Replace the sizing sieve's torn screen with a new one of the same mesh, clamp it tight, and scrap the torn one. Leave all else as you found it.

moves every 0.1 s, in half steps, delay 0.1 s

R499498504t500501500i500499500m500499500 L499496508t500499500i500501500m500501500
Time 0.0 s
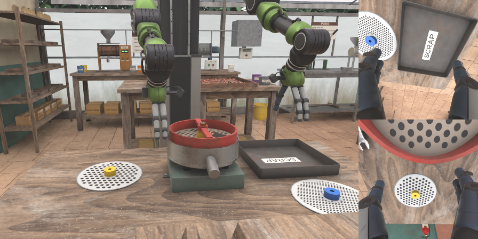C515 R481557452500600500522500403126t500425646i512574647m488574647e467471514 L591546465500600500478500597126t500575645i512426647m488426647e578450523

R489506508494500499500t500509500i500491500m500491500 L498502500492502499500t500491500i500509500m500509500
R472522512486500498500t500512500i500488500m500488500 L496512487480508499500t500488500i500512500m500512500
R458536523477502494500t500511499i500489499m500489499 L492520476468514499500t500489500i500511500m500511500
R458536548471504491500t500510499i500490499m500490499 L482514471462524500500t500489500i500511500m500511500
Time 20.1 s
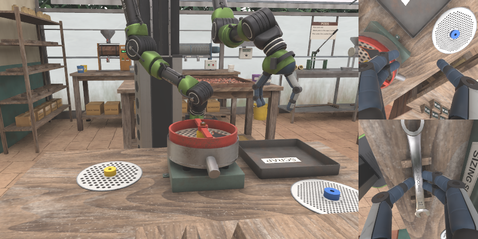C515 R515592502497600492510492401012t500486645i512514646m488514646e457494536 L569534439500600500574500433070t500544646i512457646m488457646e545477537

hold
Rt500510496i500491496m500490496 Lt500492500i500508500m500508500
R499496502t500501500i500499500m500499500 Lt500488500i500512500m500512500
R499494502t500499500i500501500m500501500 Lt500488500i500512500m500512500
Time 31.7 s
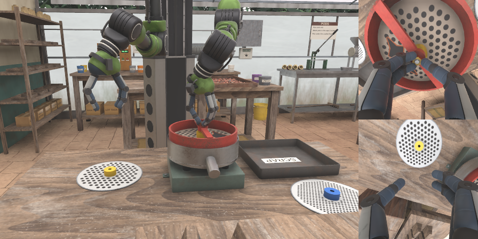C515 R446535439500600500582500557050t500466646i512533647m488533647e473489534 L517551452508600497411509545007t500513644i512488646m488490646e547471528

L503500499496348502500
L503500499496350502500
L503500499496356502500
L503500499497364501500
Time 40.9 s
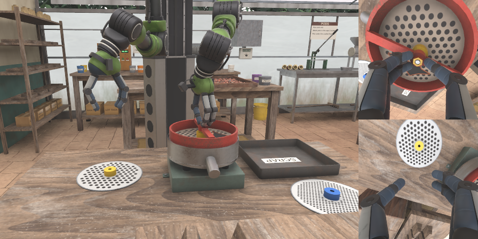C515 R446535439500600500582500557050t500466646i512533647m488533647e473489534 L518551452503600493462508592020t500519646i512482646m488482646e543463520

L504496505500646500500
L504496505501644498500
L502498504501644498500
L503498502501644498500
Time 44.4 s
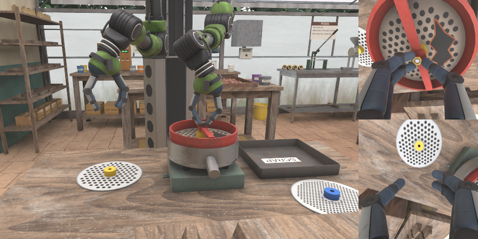C515 R446535438500600500582500557050t500466646i512533647m488533647e473489534 L519551451491600500599509488009t500514646i512486646m488489646e538472533

L498500511503348499500
L496498509503348499500
L496498509503348499500m500504498
L495498508503348502500
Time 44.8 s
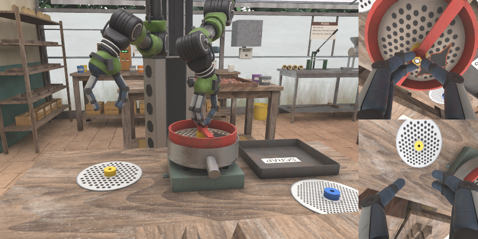C515 R446535439500600500582500557050t500466646i512533647m488533647e474489534 L519551452494600494572508569008t500513645i512486646m488490645e536461520

L493498507503348502500
L492498504502348501500
L492498504502348501500
L492498502501348503500
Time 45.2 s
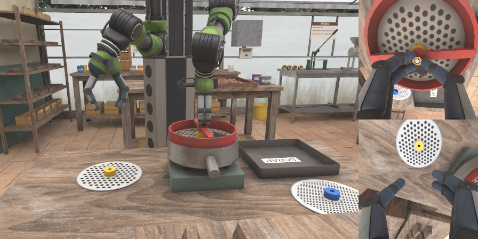C515 R446535439500600500582500557050t500466646i512533647m488533647e474489534 L518551453502600493491508599008t500514645i512486646m488490645e539457515

L493498500501348503500
L494498498501348503500
L495498497499348502500
L498498496499348502500
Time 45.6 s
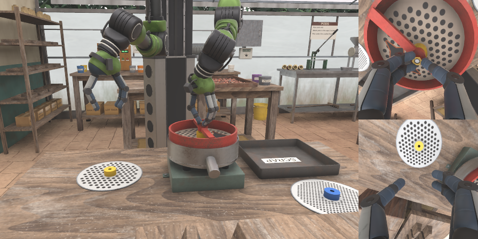C515 R446535439500600500582500557050t500466646i512533647m488533647e473489534 L518551453507600497417508555008t500513645i512486646m488490645e546468524

L498498496497348501500
L501498496497348501500
L502498497497350501500
L504498498497354501500
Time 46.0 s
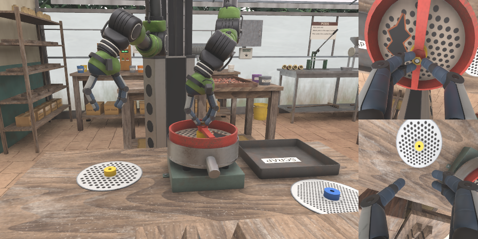C515 R446535439500600500582500557050t500466646i512533647m488533647e473489534 L517551452508600504405509470008t500514645i512486646m488490645e549477537

L504498498497362501500
L504498498494396501500
L503498499496440499500m500503499
hold
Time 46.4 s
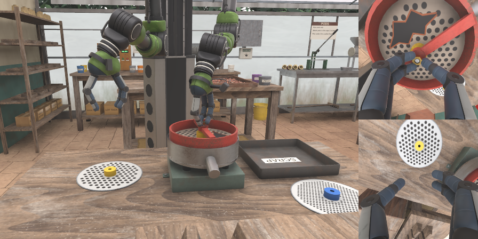C515 R446535438500600500582500557050t500466646i512533647m488533647e473489534 L517550452503600508449508414008t500514645i512486646m488490645e548481545

L504498501498494499500
hold
Lt500490496m500503499
L503498502498506499500t500496499i500503499m500501500
L503496502500514500500t500501500i500499500m500499500
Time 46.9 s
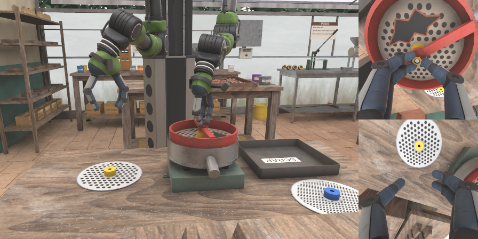C515 R446535439500600500582500557050t500466646i512533647m488533647e473489534 L517550452503600507454507412008t500514645i512486646m488490645e548482546

L503496502500526500500t500502500i500498500m500498500
L502496501500540500500t500503500i500497500m500497500
L501496503500570500500t500503500i500496500m500496500
L499498504500602500500t500503500i500498500
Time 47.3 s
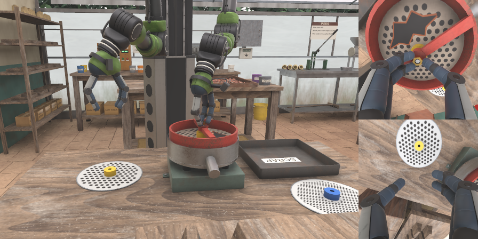C515 R446535439500600500582500557050t500466646i512533647m488533647e473489534 L518550452504600507443508418013t500516646i512484646m488488646e549481545

L497498505499628502500i500499500m500496500
L497498505498640503500i500499500
L498496503498646503500t500501500m500497501
L499496504499646502500
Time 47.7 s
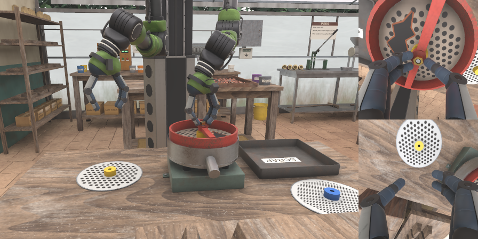C515 R446535439500600500582500557050t500466646i512533647m488533647e473489534 L518550452507600503404508472019t500519646i512482646m488484646e549478539

L499496504499646502500m500498501
L501498506499644502500
L501498506499644502500
L503498507500644500500
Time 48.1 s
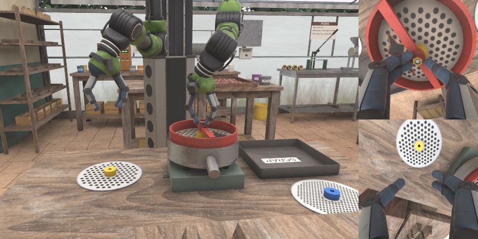C515 R446535438500600500582500557050t500466646i512533647m488533647e473489534 L518550452506600496416508554021t500520646i512481646m488482647e547470527

L503496507500646500500
L501496506500646500500
L502496504500646500500
L502496504500644500500
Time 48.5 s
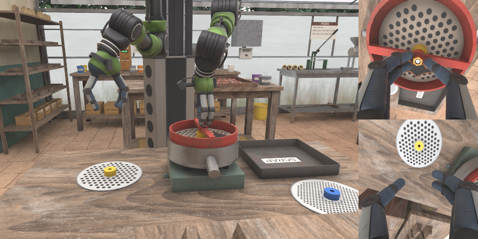C515 R446535438500600500582500557050t500466646i512533647m488533647e473489534 L518550452500600492487508599021t500520646i512481646m488481647e541460517

L502496504501644498500
L502498504501644498500
L503498502498646499500
L503498502498646499500
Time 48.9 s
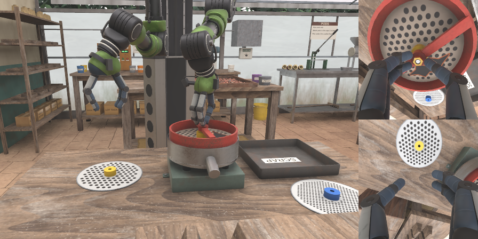C515 R446535438500600500582500557050t500466646i512533647m488533647e473489534 L518550452494600494566508575021t500520646i512481646m488481647e536459518

L503498502498646499500
L502498501498644499500
L502498501498644499500
L500498500498644499500
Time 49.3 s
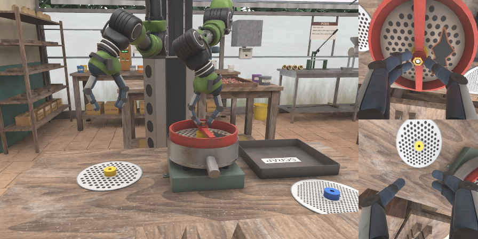C515 R446535439500600500582500557050t500466646i512533647m488533647e473489534 L518550452491600501600509498021t500520646i512481646m488481647e537470529

L499498502498646499500
L499498502497644501500
L502498501496610499500
L502498501496564499500
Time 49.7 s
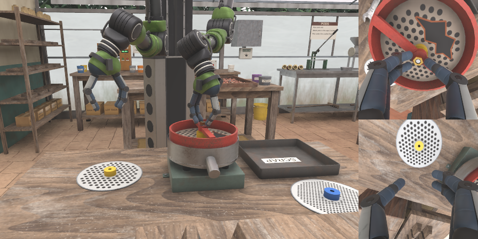C515 R446535439500600500582500557050t500466646i512533647m488533647e473489534 L518550452494600508563509423021t500520646i512481646m488481647e542478540

hold
hold
L501500503
Lt500498500i500501500m500502500
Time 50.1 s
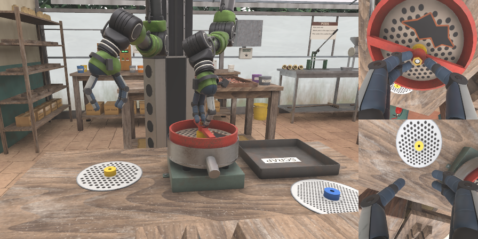C515 R446535439500600500582500557050t500466646i512533647m488533647e473489534 L518550451497600507539508408021t500520646i512481646m488481647e544480544

L501500503500510500500t500495500i500504500m500505500
L501502503500522500500t500495500m500505500
L501502503500534500500t500495500i500504500m500505500
L501502503500538500500t500495500i500505500m500505500
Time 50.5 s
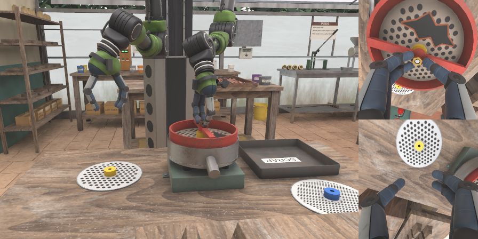C515 R446535439500600500582500557050t500466646i512533647m488533647e473489534 L518550451497600507535508407014t500516646i512484646m488485647e544480544

L499502504500498500500t500499500
L501502506500438500500t500497499i500501500m500502499
L503502507500386500500t500493497i500502499m500505498
L503502507500360500500t500489495i500504498m500507497
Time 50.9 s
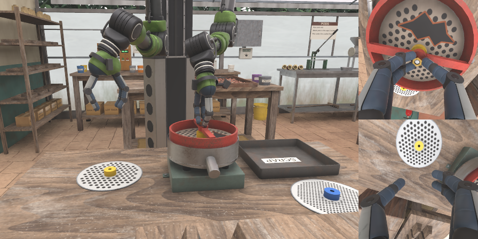C515 R446535439500600500582500557050t500466646i512533647m488533647e473489534 L518550451497600508533508406010t500515646i512487647m488488647e544480544

L503502507501352498500t500488495i500506497m500507497
L502500508501350498500i500507497m500508497
L502500508501350498500
L499500509501352498500
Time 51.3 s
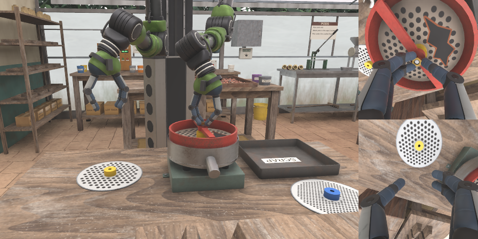C515 R446535438500600500582500557050t500466646i512533647m488533647e473489534 L519551452491600503592509461007t500513645i512488646m488489646e539474535

L500498507502352497500i500506498
L497498508504352498500
L497498508503350499500
L497498508503350499500
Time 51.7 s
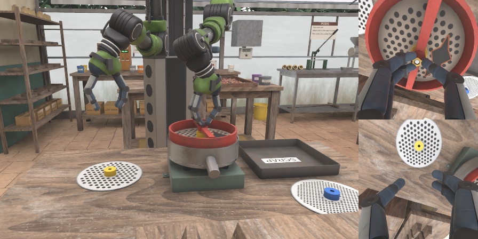C515 R446535439500600500582500557050t500466646i512533647m488533647e474489534 L519551452492600496589509545007t500514645i512488646m488490646e536464522

L497498508503350499500
L497498505502352501500
L497498505502352501500
L498498503502352501500
